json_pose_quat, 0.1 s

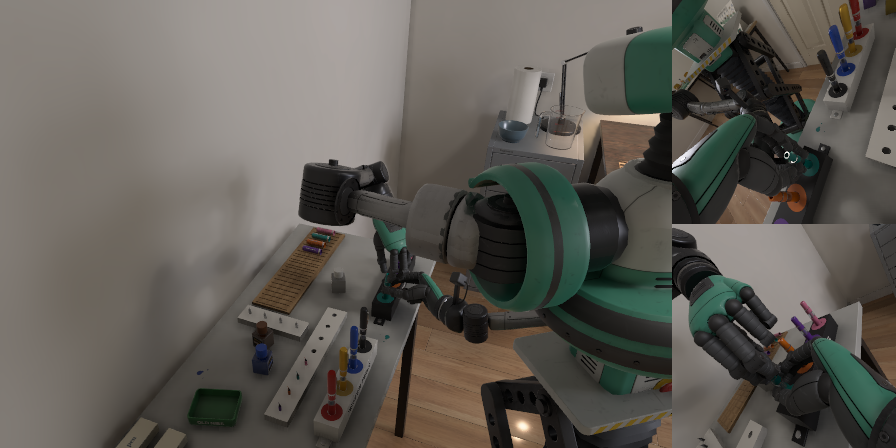R 409 235 73, 44 87 -21, 89 -45 1, 6, tips 16 36 124, 24 56 125, 8 58 125, -10 43 56, -22 42 51. L 416 234 111, -1 0 -100, 96 29 -1, 20, tips 15 -30 124, 23 -65 125, 7 -65 125, -10 -41 66, -21 -39 59. Base. Camera -469 573 840, 82 -20 -54, -24 -97 0
{"right": {"position": [0.409, 0.235, 0.073], "rotation": [0.328, -0.660, -0.410, -0.537], "gripper": 0.006, "thumb": [0.016, 0.036, 0.124], "index": [0.024, 0.056, 0.125], "middle": [0.008, 0.058, 0.125], "ring": [-0.010, 0.043, 0.056], "little": [-0.022, 0.042, 0.051]}, "left": {"position": [0.416, 0.234, 0.111], "rotation": [0.003, -0.595, -0.803, 0.005], "gripper": 0.020, "thumb": [0.015, -0.030, 0.124], "index": [0.023, -0.065, 0.125], "middle": [0.007, -0.065, 0.125], "ring": [-0.010, -0.041, 0.066], "little": [-0.021, -0.039, 0.059]}, "base": [0.000, 0.000, 0.000]}

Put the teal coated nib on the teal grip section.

{"right": {"position": [0.409, 0.234, 0.073], "rotation": [0.328, -0.660, -0.409, -0.538], "gripper": 0.000, "thumb": [0.018, 0.063, 0.112], "index": [0.021, 0.041, 0.118], "middle": [0.006, 0.045, 0.120], "ring": [-0.010, 0.044, 0.055]}, "left": {"position": [0.416, 0.234, 0.124], "rotation": [0.003, -0.583, -0.812, 0.006], "thumb": [0.015, -0.029, 0.124], "index": [0.024, -0.065, 0.126], "middle": [0.007, -0.065, 0.126], "ring": [-0.010, -0.040, 0.066]}}
